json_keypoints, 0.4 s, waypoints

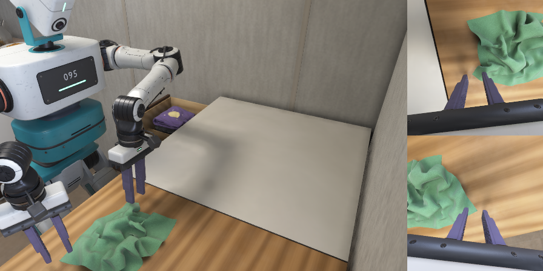R 413 -331 838, 3 7 -100, -45 -89 -8, 35. L 441 -94 838, 0 -9 -100, 4 -100 9, 36. Base. Camera 935 -567 1417, -43 75 -51, 87 49 -1
{"right": {"points": [409.0, -339.7, 957.5, 425.6, -306.7, 840.0, 400.7, -355.6, 835.7]}, "left": {"points": [441.4, -83.6, 957.6, 442.3, -121.9, 840.4, 440.4, -66.1, 835.6]}, "base": [0.0, 0.0, 0.000]}

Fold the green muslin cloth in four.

{"right": {"points": [409.1, -338.1, 933.6, 426.1, -306.9, 815.7, 400.3, -355.4, 812.0]}, "left": {"points": [442.1, -86.8, 933.7, 443.3, -123.6, 816.1, 441.4, -67.8, 811.9]}, "base": [-0.5, 0.0, 0.000]}
